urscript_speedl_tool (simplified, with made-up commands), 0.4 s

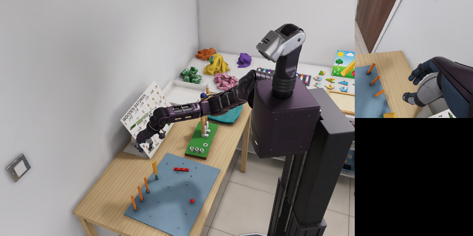R -227 1020 1023, 1 100 2, -100 1 -9, 24, tips 13 21 105, 20 58 105, 5 58 105, -8 34 56, -18 33 50. Base. Camera 1335, -5 63 77, 100 8 0

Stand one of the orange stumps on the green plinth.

speedl(in_tool([0.162, 0.157, 0.044, -0.02, 0.02, 0.05]), a=5)
rq_move(177)
set_thumb([0.000, 0.000, 0.000])
set_index([0.000, 0.000, 0.000])
set_middle([0.000, 0.000, 0.000])
set_ring([0.000, 0.000, 0.000])
set_little([0.000, 0.000, 0.000])
set_base([0.000, 0.000, 0.000])
